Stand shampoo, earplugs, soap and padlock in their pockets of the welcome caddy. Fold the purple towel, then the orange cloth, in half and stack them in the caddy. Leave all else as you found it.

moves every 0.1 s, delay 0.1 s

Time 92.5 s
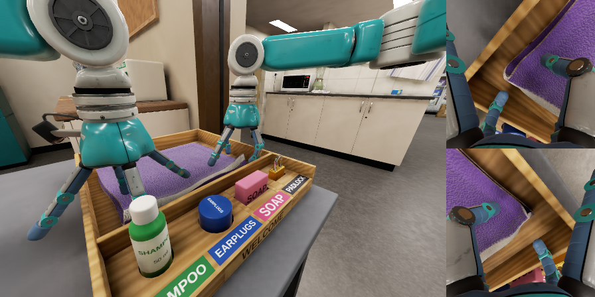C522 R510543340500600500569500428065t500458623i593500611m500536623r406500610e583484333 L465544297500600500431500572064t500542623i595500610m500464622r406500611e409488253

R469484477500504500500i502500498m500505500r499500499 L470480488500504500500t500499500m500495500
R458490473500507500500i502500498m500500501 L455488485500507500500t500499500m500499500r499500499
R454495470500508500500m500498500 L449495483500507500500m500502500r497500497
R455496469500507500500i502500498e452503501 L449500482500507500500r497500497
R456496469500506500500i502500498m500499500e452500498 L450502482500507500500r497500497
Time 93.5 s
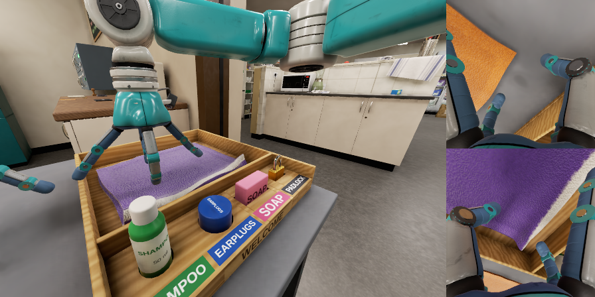C522 R463537308500600500551500414069t500459623i590500614m500541623r404500608e532485329 L413539279500600500449500586068t500541623i595500609m500459623r406500610e375482219

R455497470500507500500 L449502483500507500500
R457497471500507501500 L451502483500507501500
R465497476500505501500 L460502486500505501500
R475497482500503500500 L472501490500504500500
R487498490500502500500 L486499495
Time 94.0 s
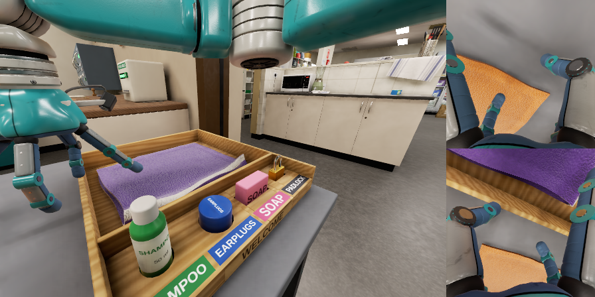C522 R442536295501600500541500409069t500459623i590500614m500541623r404500608e511485316 L390541271500600500459500591068t500541623i595500609m500459623r406500610e369481203

R496498497 L496498498
hold
hold
B500500501
B496500509
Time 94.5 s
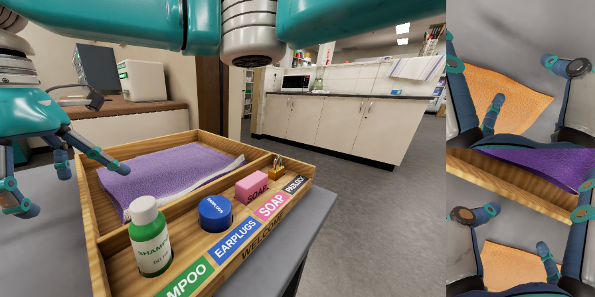C522 R441536294500600500541500409069t500459623i590500614m500541623r404500608e510485315 L389541271500600500459500591068t500541623i595500609m500459623r406500610e369481202

B489500525
R501497496 L501498496 B482500542
R500497496 L500498496 B477501554
B474502563
B474504570
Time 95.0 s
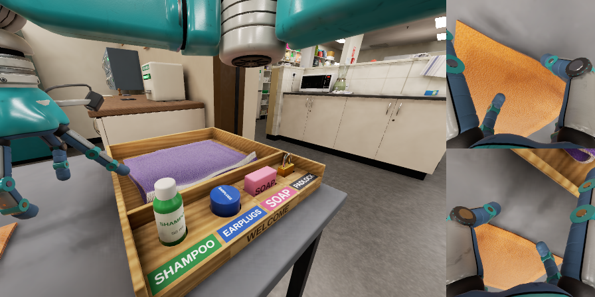C522 R441536294500600500541500409069t500459623i590500614m500541623r404500608e511485317 L389541270500600500459500591068t500541623i595500609m500459623r406500610e367481206

L500499499 B475505572
R500499500 B479506570
B484508562
B491510543
L500499502
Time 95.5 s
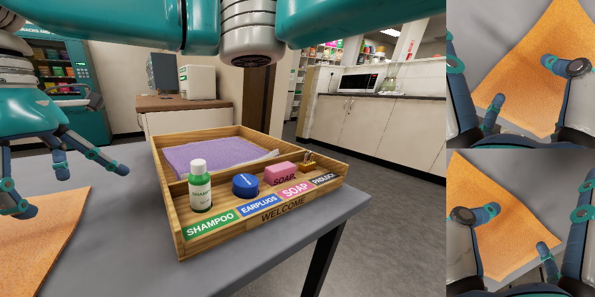C522 R441536294500600500541500409069t500459623i590500614m500541623r404500608e511485316 L389541270500600500459500591068t500541623i595500609m500459623r406500610e368481204

L500499502
R502499501 L501499502
hold
L501498499
hold
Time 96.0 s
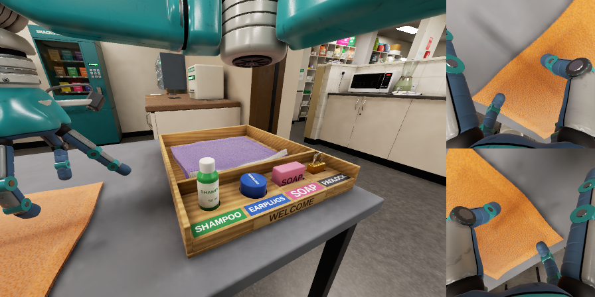C522 R441536294500600500541500409069t500459623i590500614m500541623r404500608e511485316 L389541271500600500459500591068t500541623i595500609m500459623r406500610e369481202

hold
hold
R501510502 L501504500 B500500500
R501523504 L502512502
R502529504500499500500 L502518502500499500500
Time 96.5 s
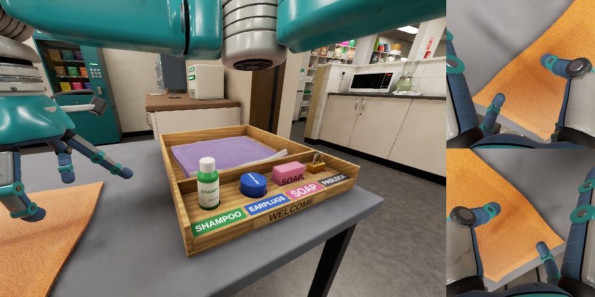C522 R441539295500600500540500409069t500459623i590500614m500541623r404500608e511486316 L389543271500600500459500591068t500541623i595500609m500459623r406500610e369481203

R502530504 L502520501
R501524502500500501500 L501518501
R501516500 L501514500
R501507499 L501507499
L501502499
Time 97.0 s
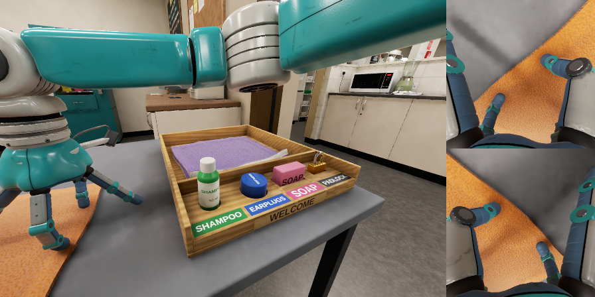C522 R442552296499600500541500409069t500459623i590500614m500541623r404500608e512494315 L390552272500600500459500591068t500540623i595500609m500459623r406500610e369486204

Lm500500501
hold
Rt500504500i506500495m500496500 Lt500496501m500504501r498500498
Rt500505500m500495500 L500500499t500495500m500505500
R500500500i506500495
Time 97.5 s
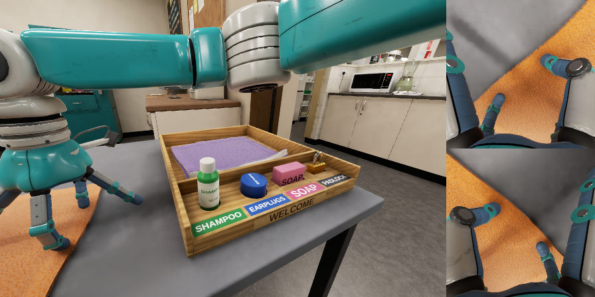C522 R442552296499600500541501409068t500460623i593500612m500541623r404500608e512494315 L389552272500600500459500591068t500540623i595500609m500459623r406500611e369486204

Rt500502500 Lt500495500m500505500
R501500499t500499500m500495500 Lt500495500
Rt500499500m500495500 Lt500495500
Rt500503500m500497500 Lt500497499m500503499
Rt500508499i498500501m500492498r503500502 L501501499t500494499i499500500m500509499r499500499
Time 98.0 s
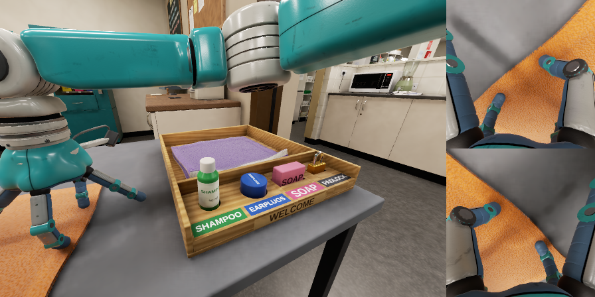C522 R442552296499600500541500409066t500459623i596500609m500538623r404500608e512494315 L390552272500600500459500591065t500538624i595500609m500459623r406500611e369486204

Rt500511498i495500504m500487497r505500504 Lt500490497i496500503m500514497r502500502
Rt500511498i495500504r505500504 Li494500505r505500504
Rt500510498i495500504m500490498r505500504 L500501499t500491498i494500504m500512498r505500504
Rt500509499i495500504m500492499r505500504 Lt500492499i496500503m500509499r505500504
R500500498t500508499i495500504m500493499r506500504 Lm500507499r504500503
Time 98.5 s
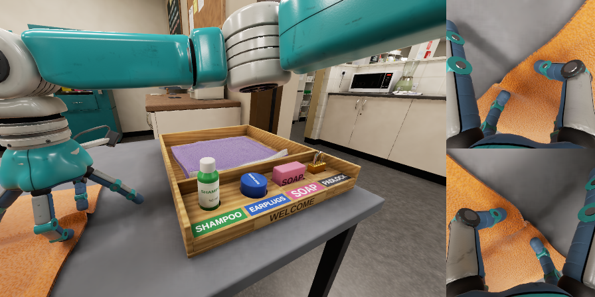C522 R442552297499600500541500409044t500469622i591500613m500526621r410500613e512494315 L390552272500600500459500591046t500530621i587500616m500471621r411500615e369487204

Rt500507499i494500504m500494499r506500504 L500500497t500493499i499500500m500507499r503500502
Rt500507499i494500504m500494499r506500504 Lt500494499m500507499
Ri495500503r506500503 Lt500494499
Rt500506499i495500503m500496499r506500503 Lt500494499m500505499r502500501
Rt500505499m500496500r506500503 Lt500494499i503500498m500505499
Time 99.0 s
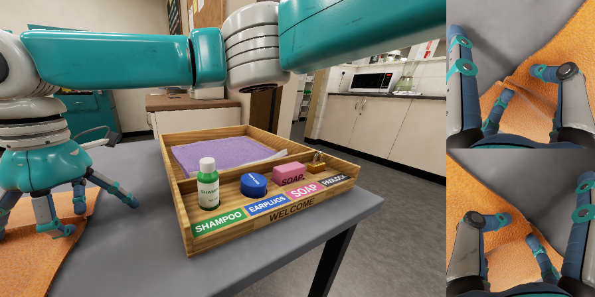C522 R442552296500600500541500409027t500477621i582500619m500518619r419500619e512494315 L390552272500600500459500591030t500523621i581500620m500479620r415500617e369487204

Rt500505499i496500502 Lr503500502
Rt500505499m500497500r503500502 Lt500495499m500504499r503500502
Rt500505499m500497499r503500502 Lm500504500
Ri498500501m500497499 L500499499t500496500r501500500
Rt500506498m500493497r501500500 Lt500494499i504500498m500506498r499500499
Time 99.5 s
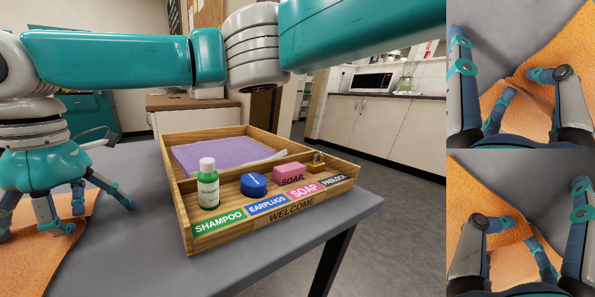C522 R442552296500600500541500409019t500482620i579500621m500514619r423500621e512494315 L390552272500600500459500591021t500518620i582500620m500484620r418500619e369487204

Rt500515493i501500499m500481489r497500499 Lt500484492i505500497m500520488
Rt500524484m500470476r497500499 Lt500475483m500532475r501500500
Rt500523483i500500499m500472475r499500500 Lt500476483i502500499m500530475r503500501
Rt500522484i498500501m500473476 Lt500479485m500527477r504500502
Li499500500r505500503
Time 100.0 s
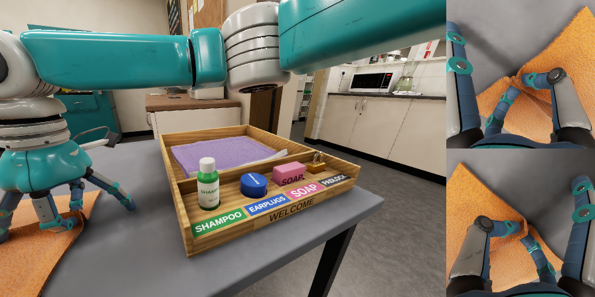C522 R442552296500600500541500409003t500490618i578500620m500506616r421500621e512494315 L390552272500600500459500591003t500509618i586500617m500492616r419500619e369487204

Rt500522484i498500501m500472476 Lt500478483m500529475r505500503
Rt500524482m500471474 Lt500477482i498500501m500530474
Rt500525481m500470473 Lt500476482i495500503r503500501
R501497499 L500497499t500475481i494500503m500531473
R501495499t500526480m500469472 L500494499t500475480m500532471
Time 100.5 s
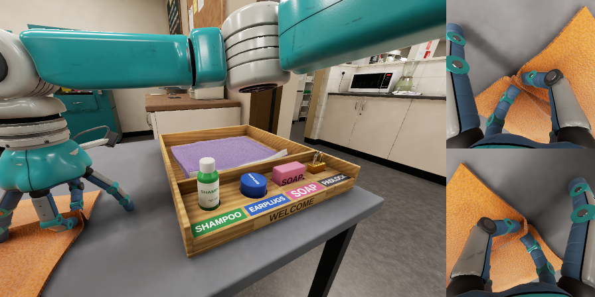C522 R442552296500600500541500409003t500490620i576500622m500506617r421500621e512494315 L390552272500600500459500591003t500508620i582500619m500492618r421500620e369487204

R500492499t500526479m500468470 L500491499t500475479m500532470r503500501
R500490500t500526478m500468469r501500500 L501490499t500474478i497500501m500533468
R501492500m500468468 L501492500i497500501r502500501
Rt500526477r501500500
Rr502500501
